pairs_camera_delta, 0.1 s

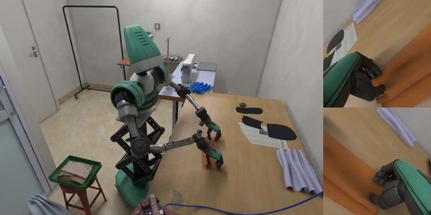R 315 338 1215, 2 86 51, 100 1 -6, 26, tips 14 26 124, 21 67 125, 4 67 126, -13 68 122, -28 70 109. L 364 222 1408, 1 86 50, -95 -14 26, 22, tips 15 -29 124, 21 -65 126, 4 -65 125, -12 -66 122, -27 -68 109. Base. Camera 1731, -1 -86 -51

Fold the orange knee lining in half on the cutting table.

R: position x=+0 y=+1 z=+1 grip=+1 thumb thumb_x=+0 thumb_y=+0 thumb_z=+0 index index_x=+0 index_y=+0 index_z=+0 middle middle_x=+0 middle_y=+0 middle_z=+0 ring ring_x=+0 ring_y=+0 ring_z=+0 little little_x=+0 little_y=+0 little_z=+0 | L: position x=+0 y=+1 z=+0 grip=+1 thumb thumb_x=+0 thumb_y=+0 thumb_z=+0 index index_x=+0 index_y=+0 index_z=+0 middle middle_x=+0 middle_y=+0 middle_z=+0 ring ring_x=+0 ring_y=+0 ring_z=+0 little little_x=+0 little_y=+0 little_z=+0 | base forward=+0 left=+0 turn_left=+0.0
